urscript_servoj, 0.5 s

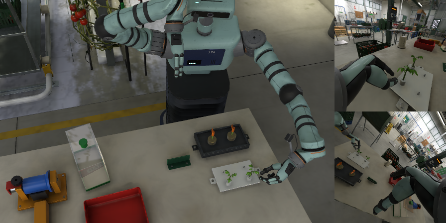R joints 148 72 -73 103 -121 126 -160, 445 -145 345, 0 0 -100, 100 0 0, 81, tips 13 -10 103, 18 89 104, 3 90 105. L joints 85 40 -32 39 129 -81 24, 729 150 54, -25 -72 -65, -94 33 0, 1, tips 13 -29 103, 14 -49 104, 5 -36 61. Torso joints 139. Camera 1305 -227 1110, -65 3 -76, 5 100 0
servoj([2.5755, 1.2535, -1.2715, 1.7905, -2.1121, 2.2054, -2.7866]) # right
rq_move(0) # right
set_thumb([0.013, -0.010, 0.103]) # right
set_index([0.018, 0.089, 0.104]) # right
set_middle([0.003, 0.090, 0.105]) # right
servoj([1.4870, 0.6984, -0.5576, 0.6772, 2.2436, -1.4095, 0.4235]) # left
rq_move(253) # left
set_thumb([0.013, -0.029, 0.103]) # left
set_index([0.014, -0.049, 0.104]) # left
set_middle([0.005, -0.036, 0.061]) # left
set_torso([0.139])

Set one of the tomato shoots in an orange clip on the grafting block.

servoj([1.4182, 0.6891, -0.5797, 0.8371, 2.1679, -1.2874, 0.4844]) # left
rq_move(229) # left
set_thumb([0.013, -0.024, 0.104]) # left
set_index([0.013, -0.054, 0.105]) # left
set_middle([0.005, -0.036, 0.063]) # left
